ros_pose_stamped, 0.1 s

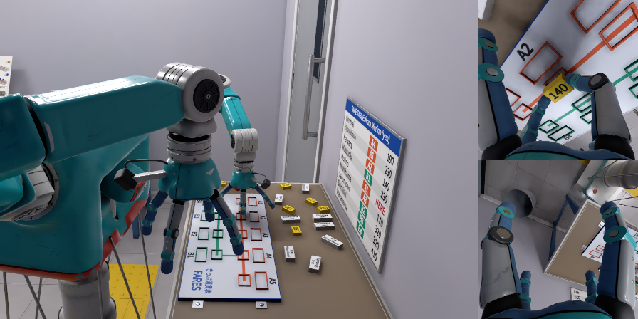R 368 -330 1118, 0 0 -100, 22 98 0, 126, tips 0 -73 123, 72 0 123, 0 72 123, -72 0 123. L 395 270 864, 1 0 -100, 12 -99 0, 33, tips 0 22 123, 90 0 113, 0 -24 123, -90 0 114. Base. Camera 480 -838 1435, -8 93 -35, 99 10 3
right_pose: {position: {x: 0.3676, y: -0.3304, z: 1.1182}, orientation: {x: 0.111, y: 0.994, z: -0.001, w: 0.001}}
right_gripper: {position: 0.1261}
right_thumb: {thumb_x: 0.0000, thumb_y: -0.0726, thumb_z: 0.1232}
right_index: {index_x: 0.0724, index_y: 0.0000, index_z: 0.1233}
right_middle: {middle_x: 0.0000, middle_y: 0.0724, middle_z: 0.1233}
right_ring: {ring_x: -0.0724, ring_y: 0.0000, ring_z: 0.1233}
left_pose: {position: {x: 0.3954, y: 0.2703, z: 0.8643}, orientation: {x: -0.998, y: -0.058, z: -0.004, w: 0.001}}
left_gripper: {position: 0.0327}
left_thumb: {thumb_x: 0.0000, thumb_y: 0.0220, thumb_z: 0.1232}
left_index: {index_x: 0.0903, index_y: 0.0000, index_z: 0.1134}
left_middle: {middle_x: 0.0000, middle_y: -0.0242, middle_z: 0.1235}
left_ring: {ring_x: -0.0896, ring_y: 0.0000, ring_z: 0.1138}
base: {forward: 0.0000, left: 0.0000, turn_left: 0.000}

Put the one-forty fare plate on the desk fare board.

right_pose: {position: {x: 0.3676, y: -0.3306, z: 1.1182}, orientation: {x: 0.111, y: 0.994, z: -0.001, w: 0.001}}
right_index: {index_x: 0.0723, index_y: 0.0000, index_z: 0.1233}
left_pose: {position: {x: 0.3947, y: 0.2700, z: 0.8630}, orientation: {x: -0.998, y: -0.060, z: -0.004, w: 0.001}}
left_gripper: {position: 0.0183}
left_thumb: {thumb_x: 0.0000, thumb_y: 0.0188, thumb_z: 0.1221}
left_index: {index_x: 0.0902, index_y: 0.0000, index_z: 0.1134}
left_middle: {middle_x: 0.0000, middle_y: -0.0196, middle_z: 0.1220}
left_ring: {ring_x: -0.0897, ring_y: 0.0000, ring_z: 0.1132}
base: {forward: -0.0002, left: 0.0000, turn_left: 0.000}
